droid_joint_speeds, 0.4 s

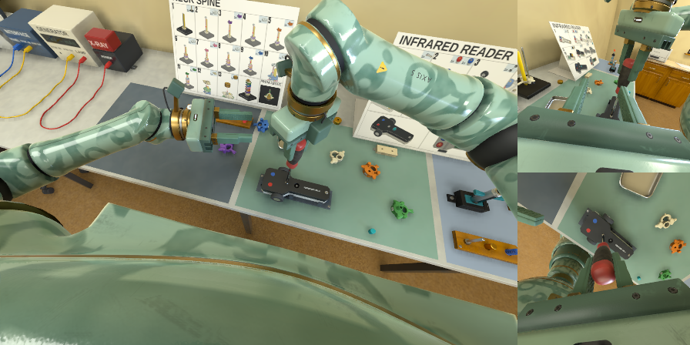R joints 80 12 -75 110 -153 137 172, 365 -2 1010, -1 -2 -100, 78 -63 1, 28. L joints 18 59 -37 121 146 -34 101, 394 114 1013, 27 -96 -8, -96 -27 -2, 50. Torso joints 346. Base. Camera 123 16 1361, 43 11 -89, 25 -97 0

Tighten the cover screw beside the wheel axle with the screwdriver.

[0.16, 0.03, -0.08, 0.03, 0.26, -0.18, -0.69, 1.00, 0.00, 0.00, 0.00, 0.01, 0.00, 0.01, 0.00, 0.54, 0.000, 0.000, 0.000, 0.000]
